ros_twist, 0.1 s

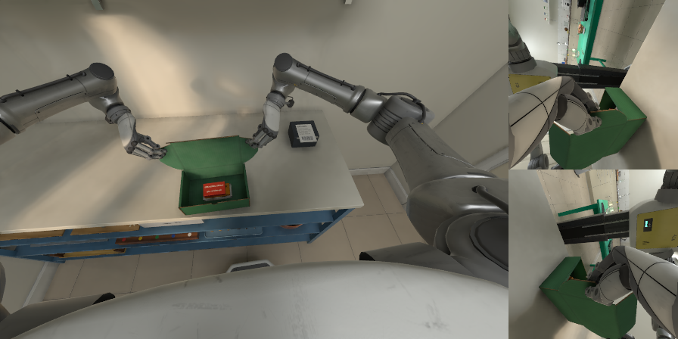R 562 -69 992, -4 67 -74, -100 -5 2, 0, tips 17 41 134, 25 56 135, 7 57 134, -12 54 132. L 562 261 991, -5 -67 -74, 100 -5 -2, 0, tips 17 -41 134, 25 -56 136, 7 -57 135, -11 -55 132. Base. Head -8 56. Camera 127 -9 1478, 55 -8 -83, -14 -99 0

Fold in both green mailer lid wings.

right_twist: {linear: {x: 0.000, y: 0.000, z: 0.000}, angular: {x: 0.00, y: 0.00, z: 0.00}}
right_gripper: {position: 0.000}
right_thumb: {thumb_x: 0.002, thumb_y: 0.033, thumb_z: -0.020}
right_index: {index_x: -0.003, index_y: -0.019, index_z: -0.011}
right_middle: {middle_x: 0.000, middle_y: 0.000, middle_z: 0.000}
right_ring: {ring_x: 0.004, ring_y: -0.017, ring_z: -0.011}
left_twist: {linear: {x: 0.000, y: 0.000, z: 0.000}, angular: {x: 0.00, y: 0.00, z: 0.00}}
left_gripper: {position: 0.000}
left_thumb: {thumb_x: 0.007, thumb_y: -0.037, thumb_z: -0.024}
left_index: {index_x: -0.005, index_y: 0.022, index_z: -0.012}
left_middle: {middle_x: -0.005, middle_y: 0.011, middle_z: -0.007}
left_ring: {ring_x: 0.000, ring_y: 0.024, ring_z: -0.015}
cmd_vel: {linear: {x: 0.000, y: 0.000}, angular: {z: 0.00}}
head: {pan: 0.00, tilt: 0.00}
